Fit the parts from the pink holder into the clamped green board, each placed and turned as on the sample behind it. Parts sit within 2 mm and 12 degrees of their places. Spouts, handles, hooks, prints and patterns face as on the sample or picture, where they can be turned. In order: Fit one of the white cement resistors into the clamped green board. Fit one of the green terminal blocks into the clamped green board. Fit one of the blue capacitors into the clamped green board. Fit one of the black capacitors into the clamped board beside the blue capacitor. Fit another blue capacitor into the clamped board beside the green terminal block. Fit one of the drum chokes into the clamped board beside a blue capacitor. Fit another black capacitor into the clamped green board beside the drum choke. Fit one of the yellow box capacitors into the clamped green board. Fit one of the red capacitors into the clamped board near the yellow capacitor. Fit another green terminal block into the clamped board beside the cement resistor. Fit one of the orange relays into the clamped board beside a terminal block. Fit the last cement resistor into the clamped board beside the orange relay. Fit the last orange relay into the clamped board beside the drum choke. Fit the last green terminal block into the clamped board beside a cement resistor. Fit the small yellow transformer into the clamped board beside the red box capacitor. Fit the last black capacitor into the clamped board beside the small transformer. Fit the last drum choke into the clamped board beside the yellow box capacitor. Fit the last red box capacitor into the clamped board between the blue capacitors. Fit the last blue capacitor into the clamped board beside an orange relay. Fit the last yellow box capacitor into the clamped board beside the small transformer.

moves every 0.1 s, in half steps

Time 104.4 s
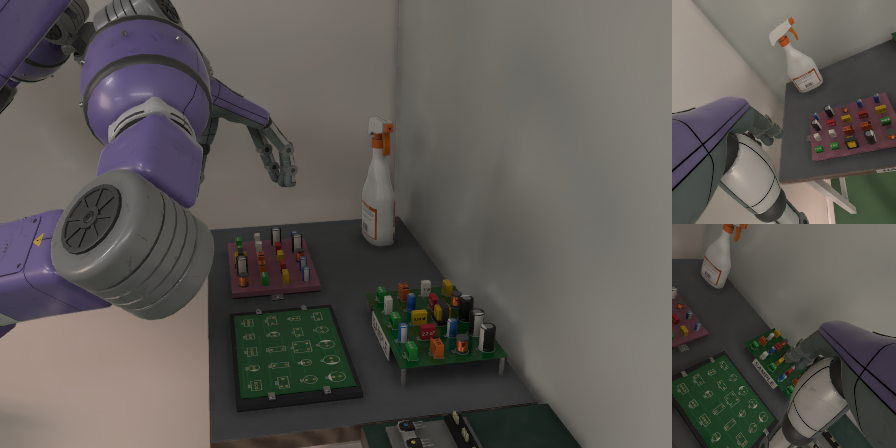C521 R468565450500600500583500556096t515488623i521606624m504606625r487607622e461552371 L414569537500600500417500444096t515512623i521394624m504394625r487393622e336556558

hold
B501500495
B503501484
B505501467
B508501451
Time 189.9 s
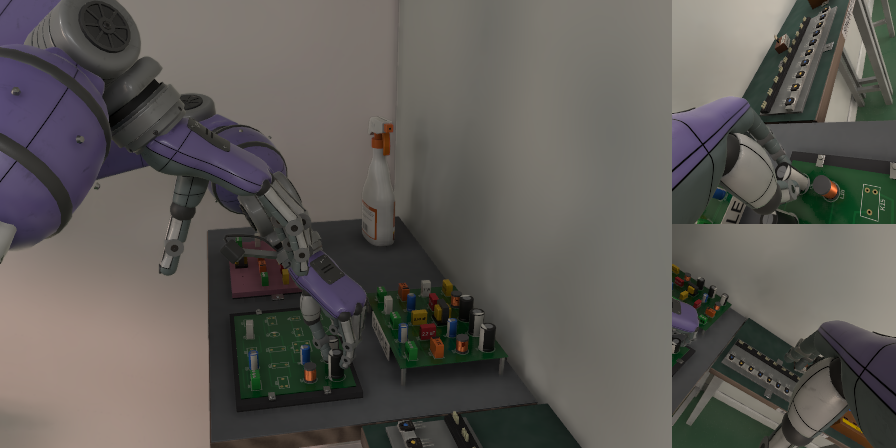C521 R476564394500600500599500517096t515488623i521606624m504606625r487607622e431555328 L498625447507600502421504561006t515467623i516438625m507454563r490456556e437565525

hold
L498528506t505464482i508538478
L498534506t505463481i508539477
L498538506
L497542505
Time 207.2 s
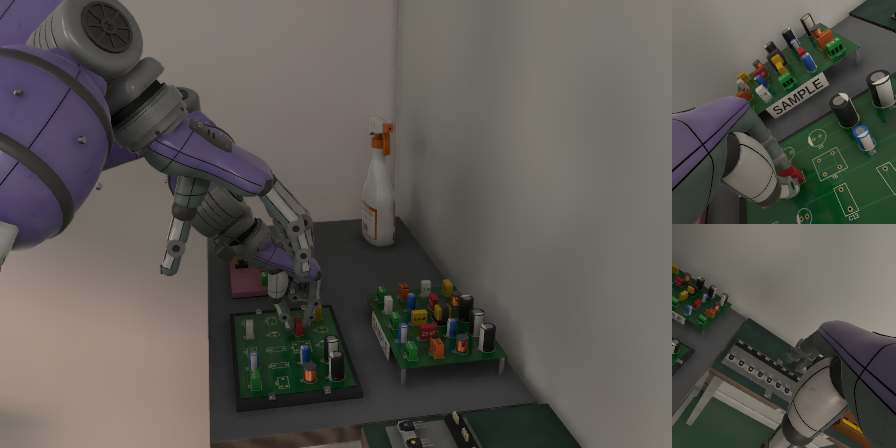C521 R476565394500600500599500517096t515488623i521606624m504606625r487607622e431555328 L484628477503600502404504473002t515465625i516442626m507455563r490457555e428565537

Lt500502500
Lt500505499i499494499m500500502r500501502
Lt500505499i499494499r500501505
Lt500504500m500501507r500503506
L500498500m500501504r500502506
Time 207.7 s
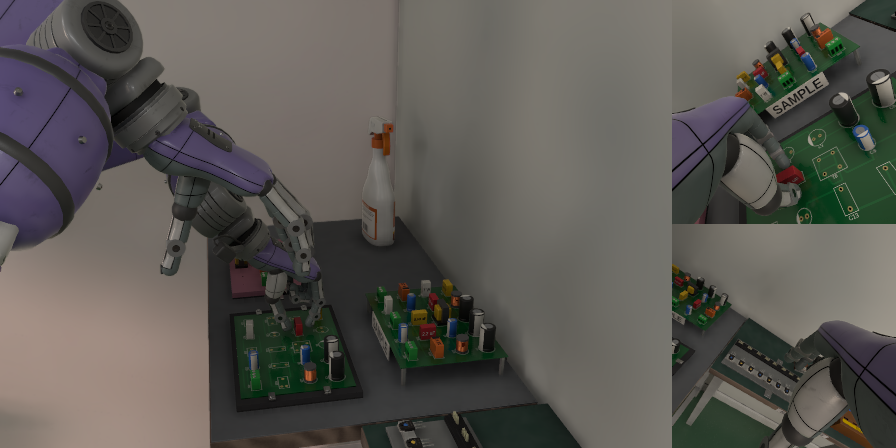C521 R476565394500600500599500517096t515488623i521606624m504606625r487607622e431555328 L483628477503600502404504473010t515471624i515436625m507456568r490460561e428565537

L500488500m500502505r500501505
L500476500t500499500i500501500m499500506r500500505
L499466502t501495499i501503499m499500505r500500502e493478503
L498460506t500499500i500501500r500500501e491474503
L492464519t500496499i500503499e479482517
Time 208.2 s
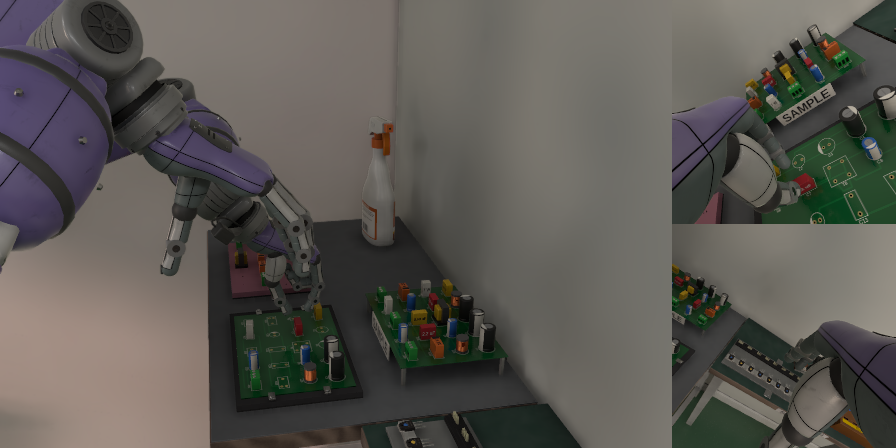C521 R476564394500600500599500517096t515488623i521606624m504606625r487607622e431556328 L483620477503600502404504473007t515469624i516436625m506457574r490460566e426561538

L484472537t501492498i501507498m500500498r500499498e464488531
L474482562500502500500t502487496i502513496m500500497r500500497e443500551
L467488579500504500500t501490497i501510497m500500497r500500497e422506563
L463492589500506500500t499508502i498493502m500500502r500500502e406510569
L459500591499506502500m500500502
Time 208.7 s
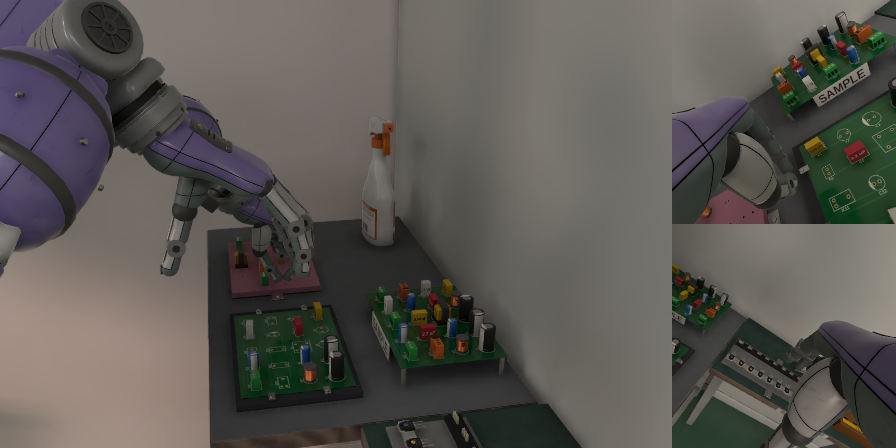C521 R476564394500600500599500517096t515488623i521606624m504606625r487607622e431556329 L475616496504600501403504476000t516463623i516442624m506457572r490460564e410561551

L461502592499504502500m500500502
L461508592499504502500m500500501
L468508578500504500500i500499501
L472512561
L482512541500502500500
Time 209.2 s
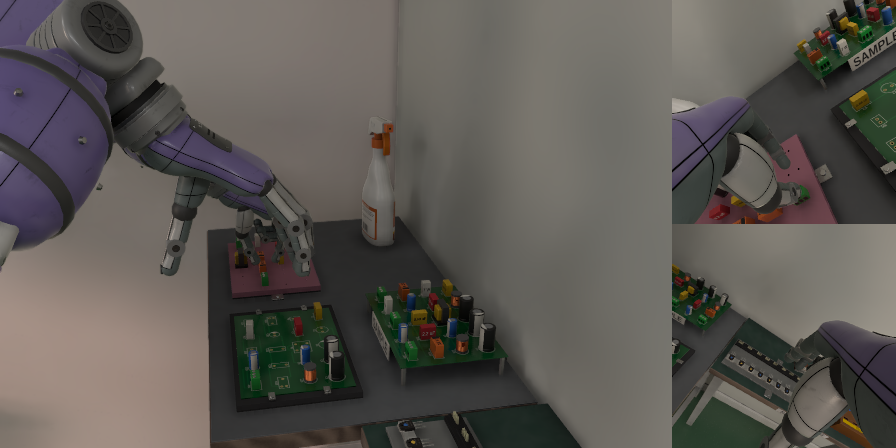C521 R476565394500600500599500517096t515488623i521606624m504606625r487607622e431556328 L466619516504600500402504479008t515470624i515437626m506457574r490460566e386569561

L491510520
L497506508
hold
hold
hold
L500512500502500501500
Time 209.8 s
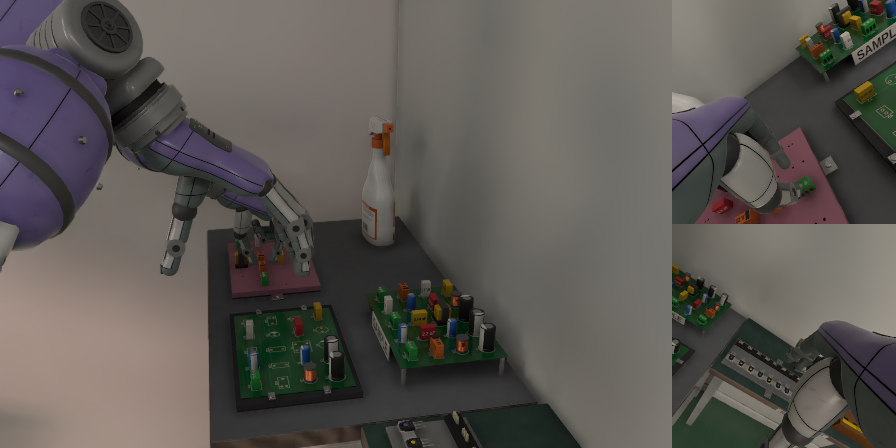C521 R476565394500600500599500517096t515488623i521606624m504606625r487607622e431556329 L466620518504600500402504480008t515470624i515437626m506457574r490460566e382570562

L500526500
L500532500
L501530498
L501524498e504498501
L502516501500502500500t500498500i500504500
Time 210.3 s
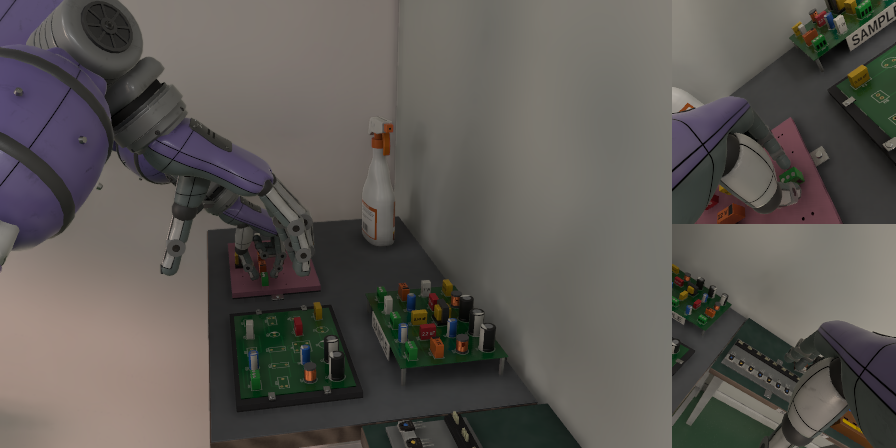C521 R476565394500600500599500517096t515488623i521606624m504606625r487607622e431556329 L466627517503600501402503480008t515470624i515437626m506457574r490460566e383571562

L500508500t500496500i500506500
L500506500i500506500
Lt500496500i501506500
Lt500501500
Lt500495498i501507497
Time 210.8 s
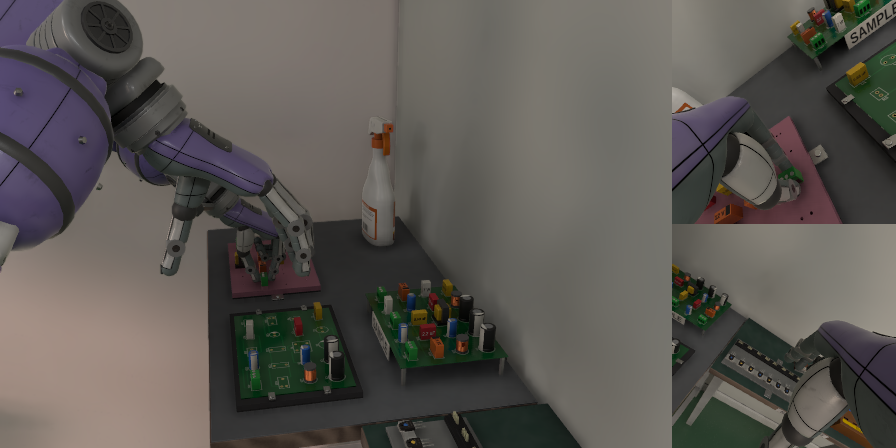C521 R476565394500600500599500517096t515488623i521606624m504606625r487607622e431556328 L466628517503600501402503481002t515467624i516443626m506457574r490460566e383571562

Lt501488496i502513495m500500497r500500497
L500500500t502482494i503516493
L500488500m500500497r500500497
L500476500m500500497r500500497
L500462500i502516493m500500497
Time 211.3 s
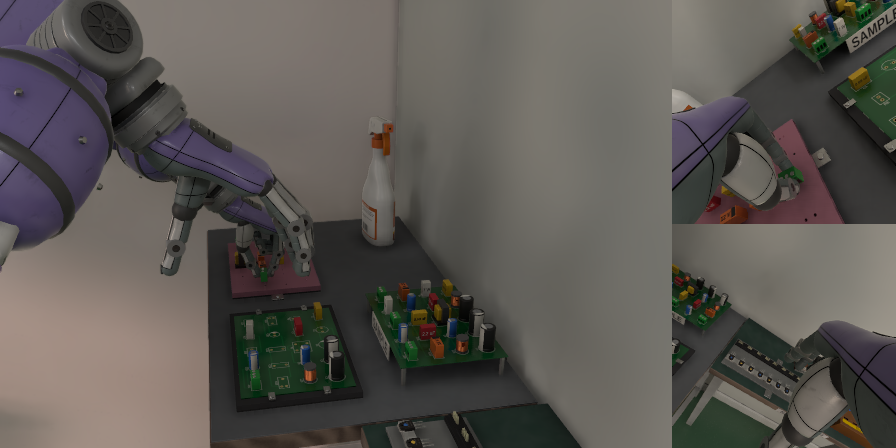C521 R476565394500600500599500517096t515488623i521606624m504606625r487607622e431556328 L466625517503600501402503481000t515466624i517444625m506457569r490459561e383571562

L499454497m500500497r500500497
L500456490
L499464480m500500497r500499497
L497472454
L494482431
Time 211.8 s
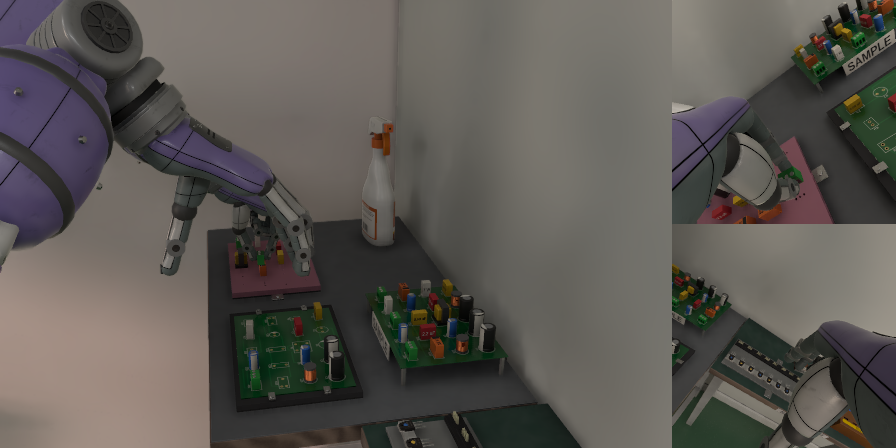C521 R476565394500600500599500517096t515488623i521606624m504606625r487607622e431556328 L466615511503600501402503481000t515466624i516444625m506456566r490459558e386568561

L492490412i503515494m500499497r500499498e570468476
L493498405e580464468
L492504402e589470459
L492512412e584480456
L495518433e566486461
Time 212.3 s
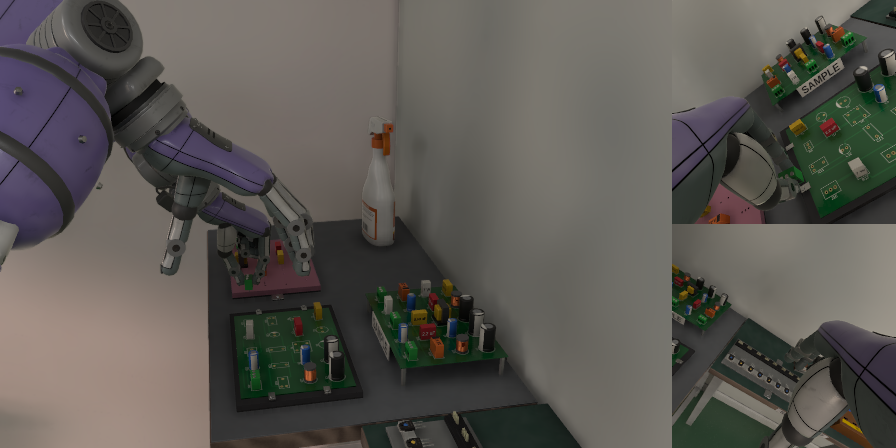C521 R476565394500600500599500517096t515488623i521606624m504606625r487607622e431555328 L464616487503600501402503481001t515465624i517444625m506455563r490458556e407560553

L497526459e544502475
L498532482e524512487
L500538493
L500534500t503483495r500499500
L500524500
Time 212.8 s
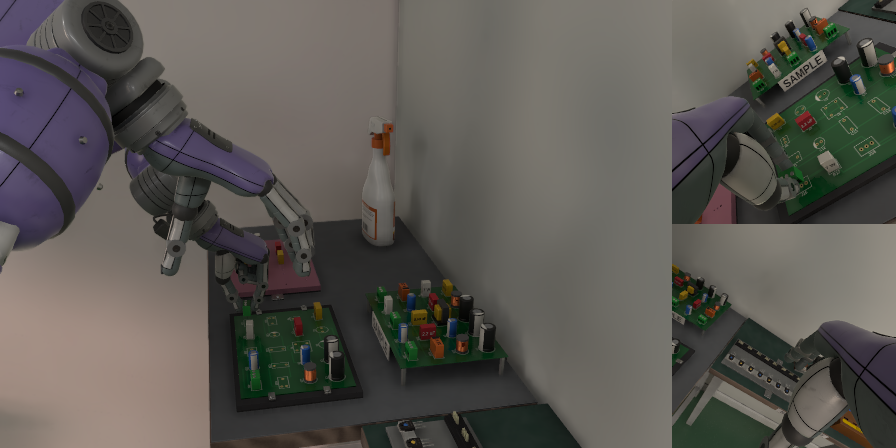C521 R476565394500600500599500517096t515488623i521606624m504606625r487607622e431556328 L464624483503600501402503480000t515465624i517444625m506455563r490457556e414563549

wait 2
L500500500
hold
L500502500500498500500
L501504503500488500500t504484494
L502508504500478500500
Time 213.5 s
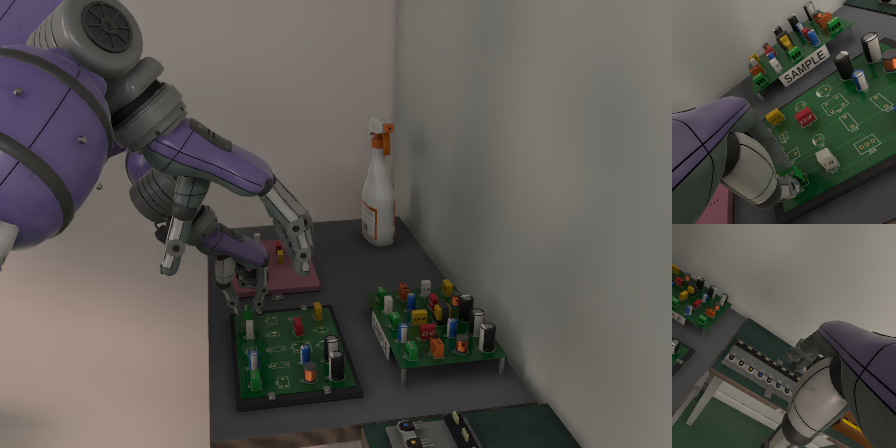C521 R476565394500600500599500517096t515488623i521606624m504606625r487607622e431556328 L463626484503600501403503475000t516465624i517444626m506455563r490457556e415564549

L501510503500484500500
L500510500
L500510500
L500510500
L500508500
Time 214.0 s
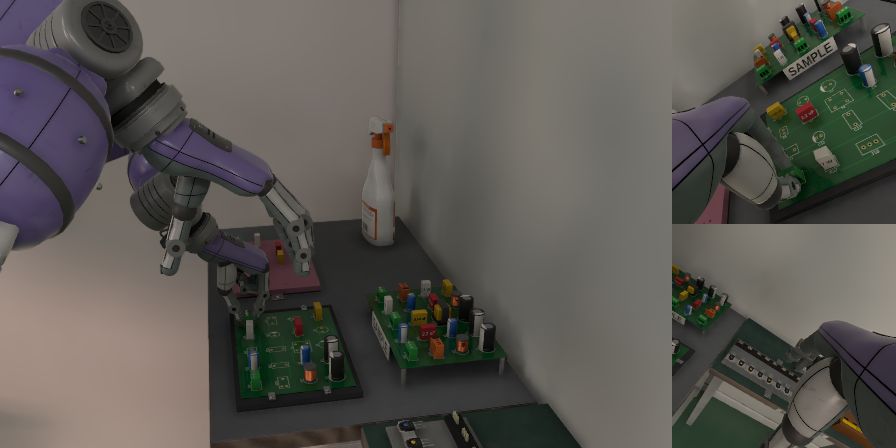C521 R476565394500600500599500517096t515488623i521606624m504606625r487607622e431556328 L464628484503600501405503470000t516465624i517444626m506455563r490457556e417565547

hold
hold
L500502500t501492497i500508497
L500500500t500499500i500500501
Lt500501500i500499500
Lt501501500i501499500
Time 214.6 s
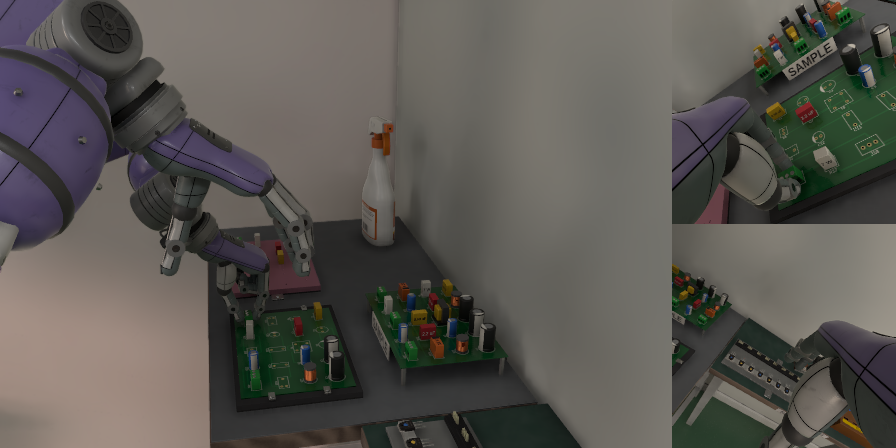C521 R476565394500600500599500517096t515488623i521606624m504606625r487607622e431556328 L464628484503600501405503470003t516467624i517442626m506455563r490457556e417565547

Lt500502500i500498499
Lt500502500i500497500
Lt500506500i499493500m500500503r500502504
Lt499504500i498494500m500501504r500501505
Lm500501508r500501505
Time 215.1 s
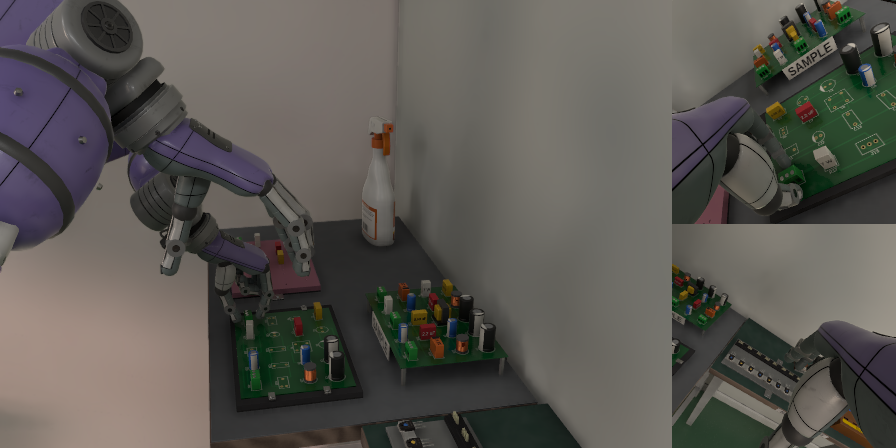C521 R476565394500600500599500517096t515488623i521606624m504606625r487607622e431556328 L464628484503600501405503470010t516472624i516436626m506456565r490458559e417566547

L500498500r500501505
L500488500m500499504r500501505
L500476500t500499500i500501499m500500504r500501504
L499464502t500495499i500506498m500500502e493476503
L501458506t500498500i500502500m500500502e487472501
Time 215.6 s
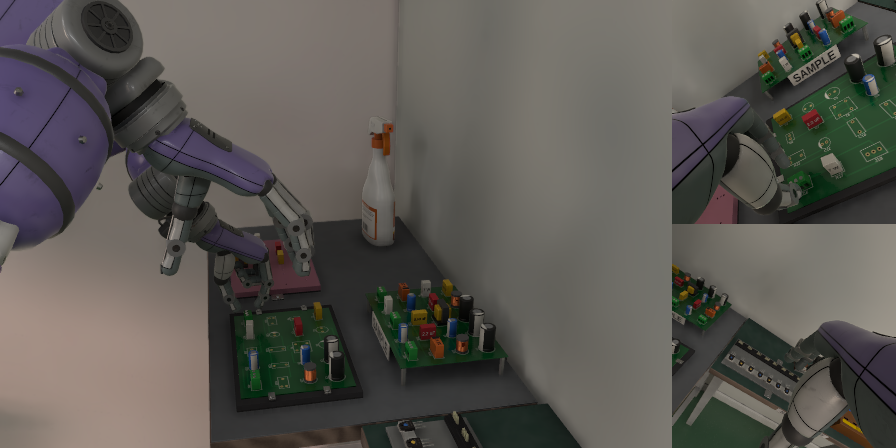C521 R476565394500600500599500517096t515488623i521606624m504606625r487607622e431555328 L463623484503600501405503470007t515470624i515438624m506457573r490460566e416563548

L502462518t500497500i500503500
L501472537500502500500t501492498i501508498m500500498r500500498
L500482563500504500500t500501500i500499500m500500501r500500501
L500488585500506500500r500500501
L501492598500506500500
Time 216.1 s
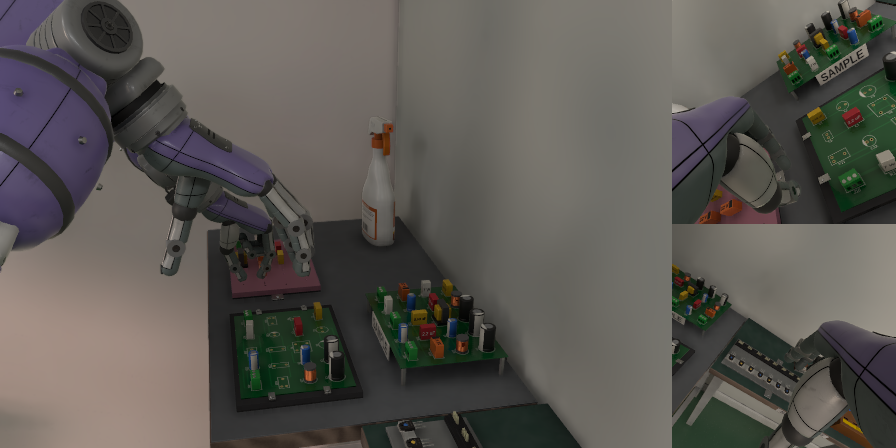C521 R476565394500600500599500517096t515488623i521606624m504606625r487607622e431556328 L464617499503600501404503473007t515469624i516438625m506456574r490460566e402563556

L500496599500506500500
L501502600500506500500e403528528
L500506599500506500500e414526519
L501510586500506500500e430524513
L501512569500506500500e449520506
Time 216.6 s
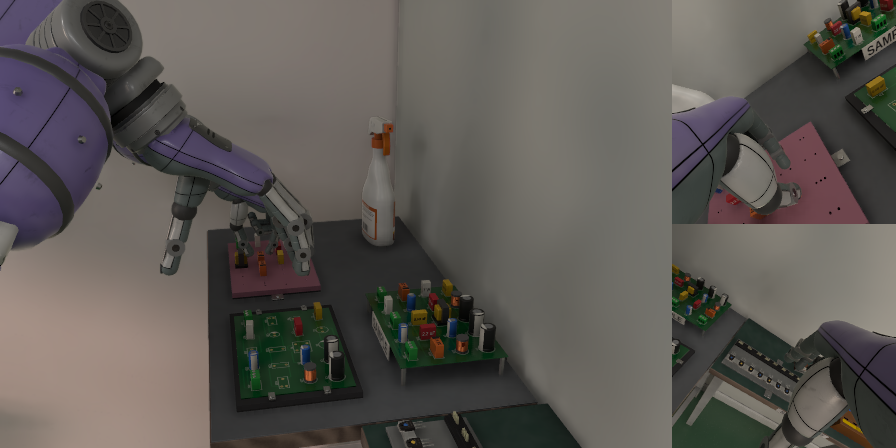C521 R476564394500600500599500517096t515488623i521606624m504606625r487607622e431555328 L464618523503600500402503479008t515470624i516437625m506456575r490460566e378570563

L501512544
L500510522
L500506507
hold
L500500500
hold
L500502500
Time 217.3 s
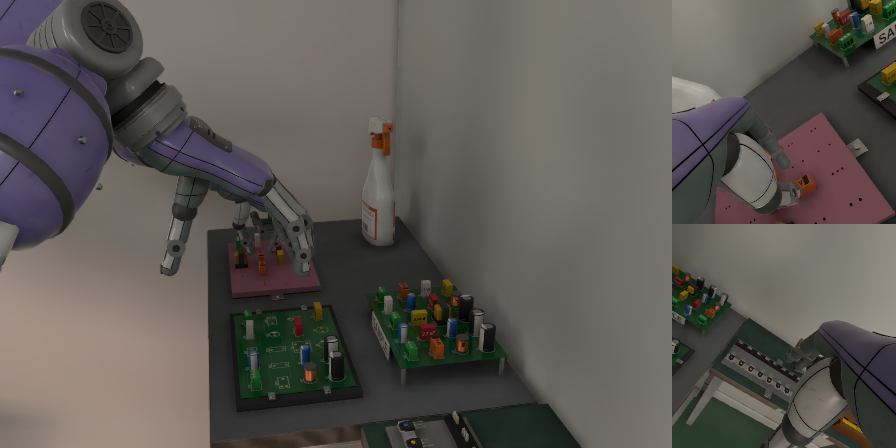C521 R476565394500600500599500517096t515488623i521606624m504606625r487607622e431555328 L464620528503600500402503480008t515470624i516437625m506456575r490460566e374572563

L500512500501500498500
L500522500
L500530500
L500530500
L500524500
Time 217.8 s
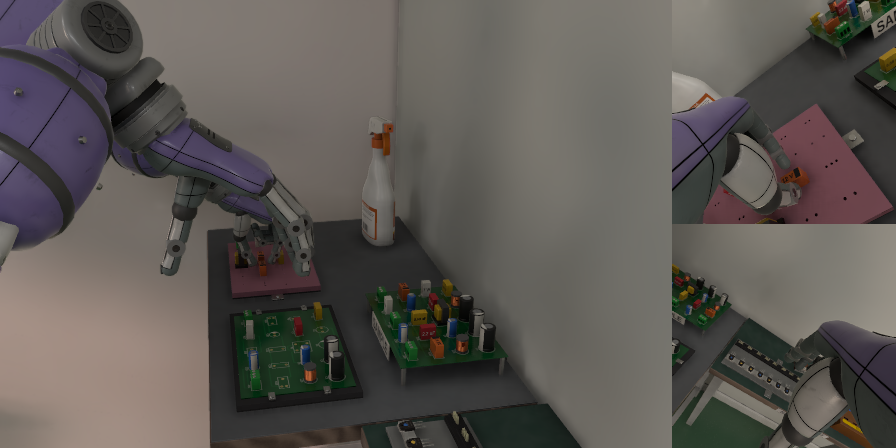C521 R476565394500600500599500517096t515488623i521606624m504606625r487607622e431555328 L464626528503600501402504480008t515470624i516437625m506456575r490460566e374573563

L500514500500502500500t500498500i500501500
L500508500t500496500i500503500
L500506500
Lt500497500i500503500
Lt500497500i500504500
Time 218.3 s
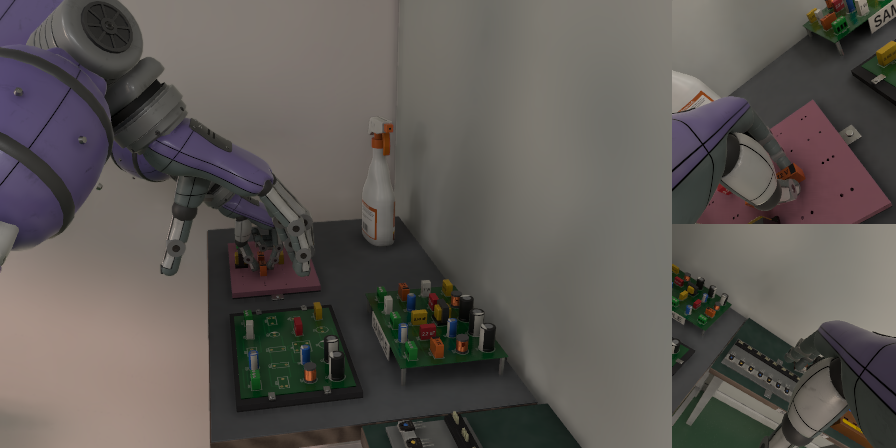C521 R476565394500600500599500517096t515488623i521606624m504606625r487607622e431555328 L464628528503600501402504481003t515466624i516440625m506456575r490460566e374574563

hold
Lt500501500i500499500
Lt500495498i501505498m500500499r500500499
Lt501488496i502511496m500500497r500500497
Lt502484494i503516494
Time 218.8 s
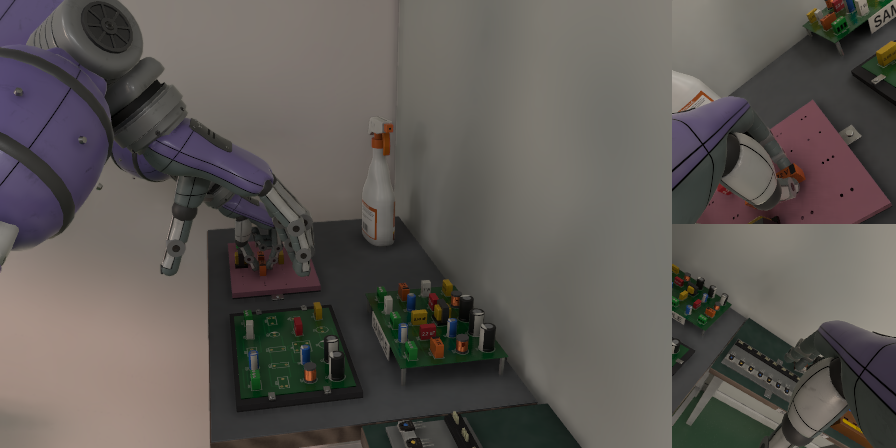C521 R476565394500600500599500517096t515488623i521606624m504606625r487607622e431555328 L464628528503600501402503481000t515464623i516442625m506456573r490460564e374574563

Lt502485495m500500497r500500497
Lm500500497r500500497
L500498500m500500497
L500488500m500500497r500500497
L500476500m500500497
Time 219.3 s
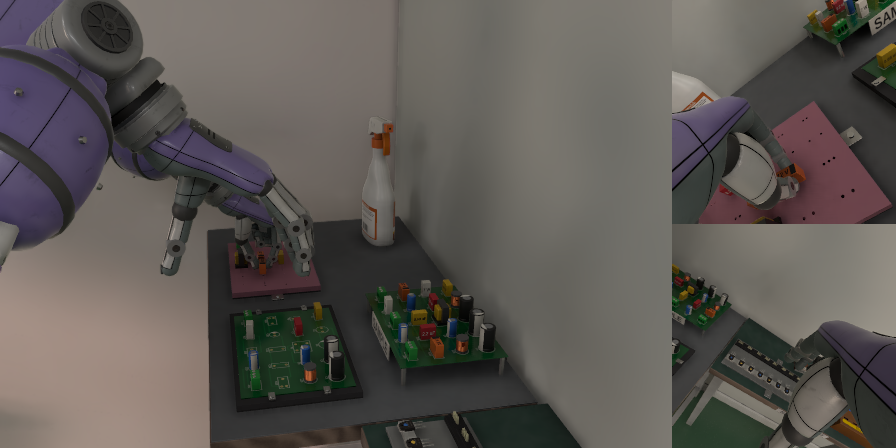C521 R476565394500600500599500517096t515488623i521606624m504606625r487607622e431555328 L464626528503600501402503481000t515464623i517442625m507456568r490459560e374574563

L500460500m500500497r500499497
L499452497
L503454485m500500497r500499498
L506464467
Re498500499 L512474440m500499498r500499498e551472494
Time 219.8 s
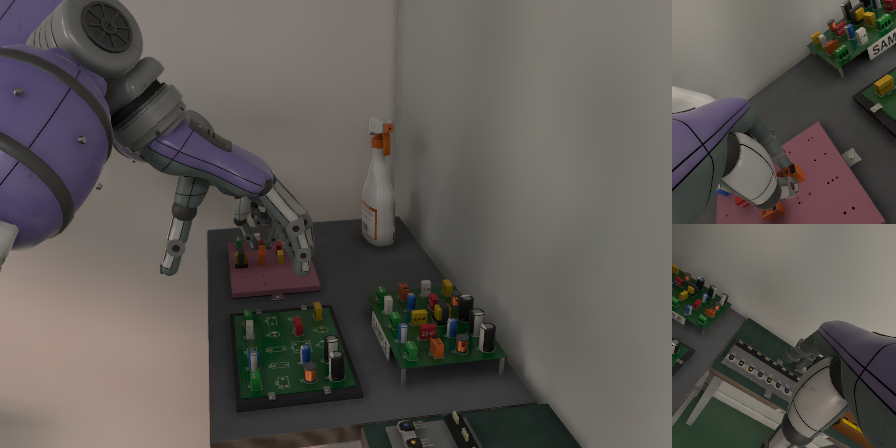C521 R476565394500600500599500517096t515488623i521606624m504606625r487607622e431555328 L464616523503600501402504481000t515464623i517442625m507456564r490458557e376571563

L517484415e575462486
L520492397
L520498390
L523504389
L521508395e604468448
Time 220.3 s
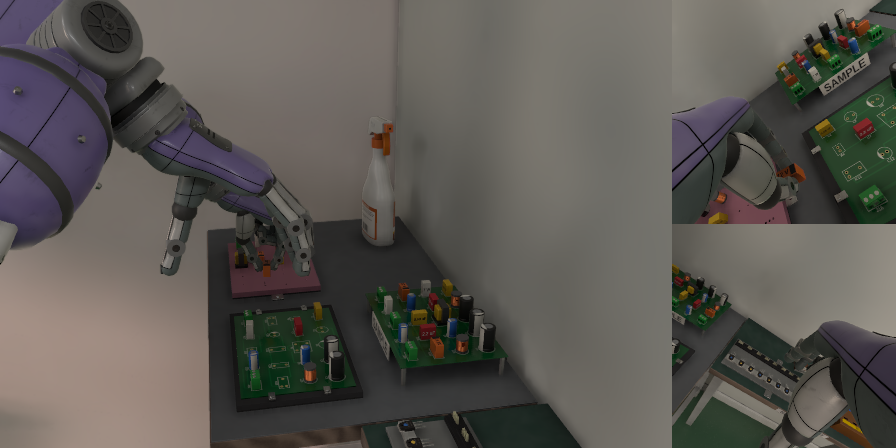C521 R476565394500600500599500517096t515488623i521606624m504606625r487607622e431555328 L470615496503600501402503481000t515464623i517442625m507455563r490457556e400563556

L516516414e586476450
L510522439e560496466
L507532466e538508477
L502538489e518518491
L501538498t503486495i501514495m500500499r500499500e510518500
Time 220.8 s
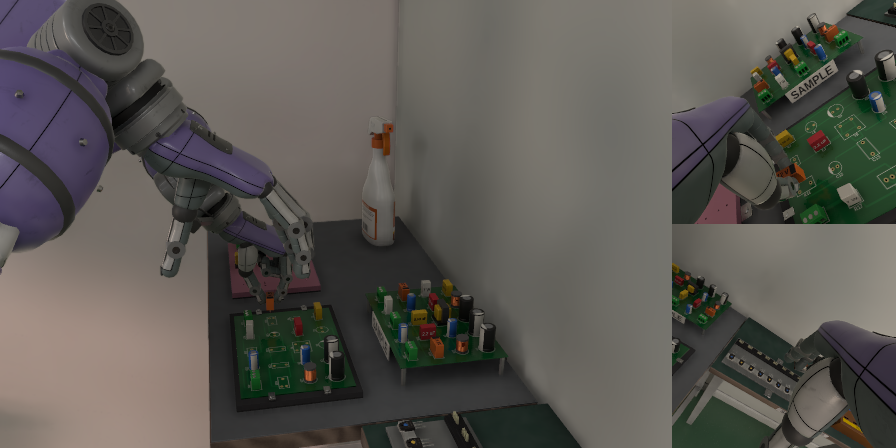C521 R476565394500600500599500517096t515488623i521606624m504606625r487607622e431556329 L472622485503600501402503480000t515464623i517442625m507455563r490457556e415562548

L500526500e503512499
L499518502e503508499
Le499508502
hold
L500498500
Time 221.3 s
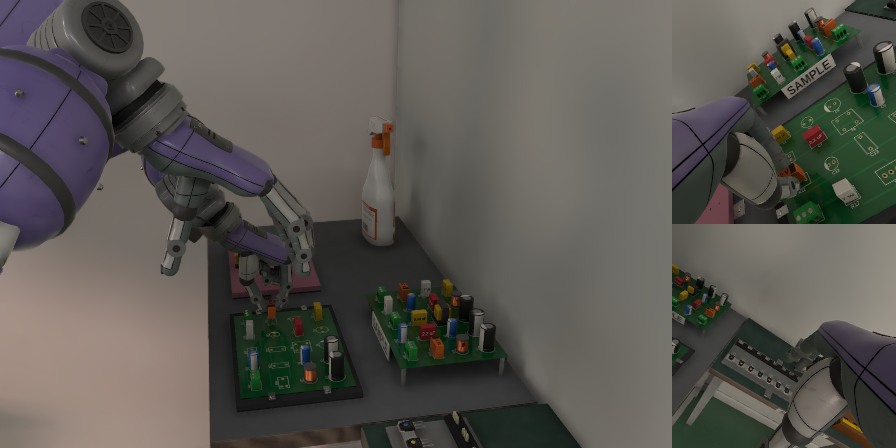C521 R476565394500600500599500517096t515488623i521606624m504606625r487607622e431556329 L472625485503600501402504481000t516464623i516442625m507455563r490457556e415564548

hold
L500504500
L501506503
L501508503
L502510501
